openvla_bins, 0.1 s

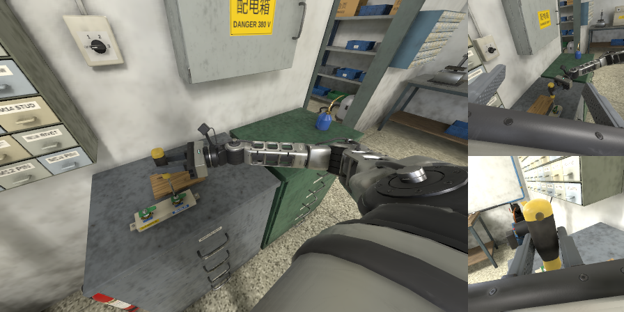R -200 24 435, -98 17 -13, -21 -63 75, 33. L -379 -6 -13, 50 -50 70, 79 60 -14, 110. Base. Head -37 40. Camera 499, 0 -77 -64

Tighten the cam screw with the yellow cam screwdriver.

128 128 127 128 139 137 53 128 128 128 128 128 128 255 128 128 128 128 128
